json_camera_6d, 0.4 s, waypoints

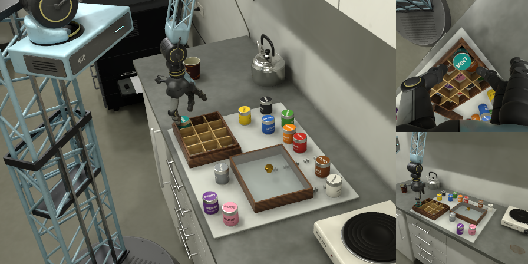R -54 -73 2030, 12 78 61, 48 -58 65, 66, tips 0 -46 176, 30 111 168, 0 44 178, -30 114 166. Base. Camera 1204, -10 -82 -57
{"arm": {"position": [-0.054, -0.073, 2.030], "rotation": [-0.867, -0.217, 0.449, 0.484, -0.583, 0.653], "gripper": 0.066, "thumb": [0.000, -0.046, 0.176], "index": [0.030, 0.111, 0.168], "middle": [0.000, 0.044, 0.178], "ring": [-0.030, 0.114, 0.166]}, "base": [0.000, 0.000, 0.000]}

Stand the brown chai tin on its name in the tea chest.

{"arm": {"position": [0.078, -0.044, 1.949], "rotation": [-0.867, -0.219, 0.448, 0.485, -0.581, 0.654], "gripper": 0.067, "thumb": [0.000, -0.047, 0.176], "index": [0.030, 0.124, 0.157], "middle": [0.000, 0.044, 0.178], "ring": [-0.030, 0.124, 0.157]}, "base": [0.000, 0.000, 0.000]}
